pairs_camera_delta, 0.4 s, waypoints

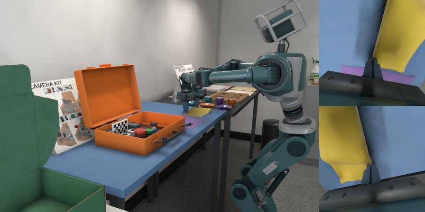R 251 1 1885, -1 98 21, -87 -11 48, 2. L 165 31 1739, -1 98 21, 86 11 -49, 2. Base. Camera 417, 1 -98 -21

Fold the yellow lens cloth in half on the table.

R: position x=+0 y=+3 z=+1 rotation rx=+0.0 ry=+0.6 rz=+0.1 grip=+1 | L: position x=+0 y=+3 z=+1 rotation rx=-0.5 ry=-0.4 rz=-0.5 grip=+1 | base forward=+0 left=+0 turn_left=+0.0
